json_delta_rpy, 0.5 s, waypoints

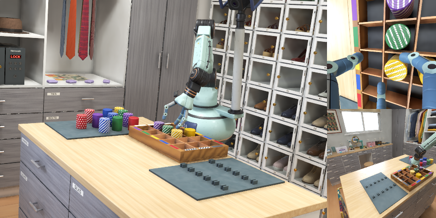R 434 313 121, 35 -22 -91, -78 48 -41, 76, tips 0 -46 146, 39 23 147, -40 23 147. Base. Camera 1680 1922 601, -58 -79 -20, -81 57 10

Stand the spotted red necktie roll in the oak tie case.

{"arm": {"position": {"x": 114.6, "y": -145.1, "z": 15.5}, "rotation": {"roll": 0.3, "pitch": 0.4, "yaw": -2.9}, "thumb": {"thumb_x": 0.0, "thumb_y": 0.5, "thumb_z": 0.0}, "index": {"index_x": 0.1, "index_y": 0.0, "index_z": 0.1}, "middle": {"middle_x": -0.5, "middle_y": 0.1, "middle_z": 0.0}}, "base": {"forward": 0.1, "left": 0.0, "turn_left": 0.0}}
